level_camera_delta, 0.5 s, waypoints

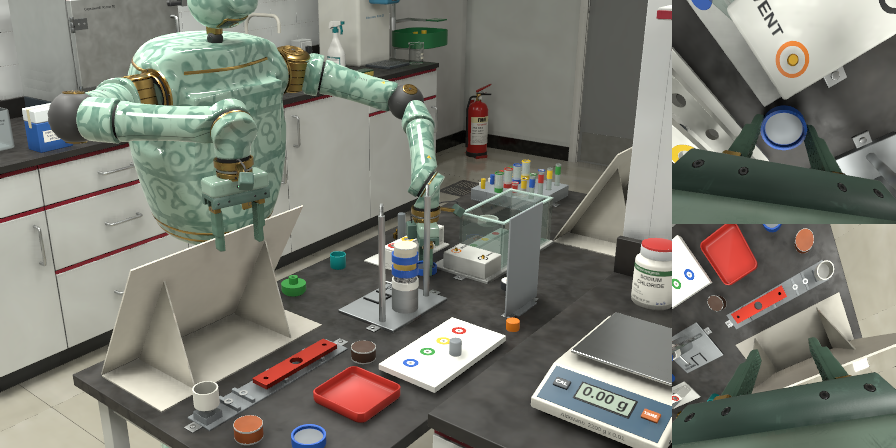R -188 517 1323, 0 100 0, -83 0 -56, 67. L 197 774 1770, 0 100 0, 6 0 -100, 57. Base. Camera 794, -1 35 94, 100 3 0

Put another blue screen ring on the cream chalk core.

R500500500 L417338415500558499486 B500500500
